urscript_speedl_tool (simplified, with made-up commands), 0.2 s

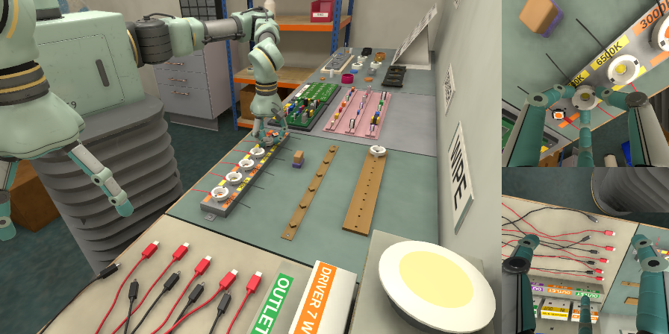R -261 247 309, 0 100 0, 73 0 69, 142, tips 0 -82 147, 71 41 147, -71 41 147. L 24 426 778, -2 100 1, -63 0 -78, 34, tips 0 25 146, 22 -13 146, -22 -13 146. Base. Camera 470, -3 56 83, 100 6 0

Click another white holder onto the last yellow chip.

right: speedl(in_tool([0.002, -0.002, -0.001, 0.00, 0.00, 0.00]), a=5)
right: rq_move(0)
right: set_thumb([0.000, 0.000, 0.000])
right: set_index([0.000, 0.000, 0.000])
right: set_middle([0.000, 0.000, 0.000])
left: speedl(in_tool([-0.001, 0.004, 0.033, 0.00, 0.00, 0.00]), a=5)
left: rq_move(221)
left: set_thumb([0.000, -0.027, -0.020])
left: set_index([-0.027, 0.016, -0.031])
left: set_middle([0.026, 0.016, -0.030])
set_base([0.000, 0.000, 0.00])
